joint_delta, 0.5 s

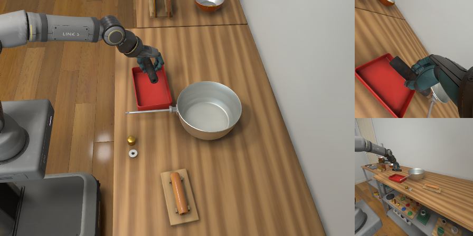R joints -19 14 -1 95 -5 35 8, 542 161 121, 0 -1 -100, 97 23 0, 20, tips 13 22 104, 20 56 105, 6 55 105. Torso joints 472. Base. Camera 523 -580 868, 9 58 -81, 99 -11 4

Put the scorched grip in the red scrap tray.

R539538533498563458393485t501516496i500491497m500493497 B500500500
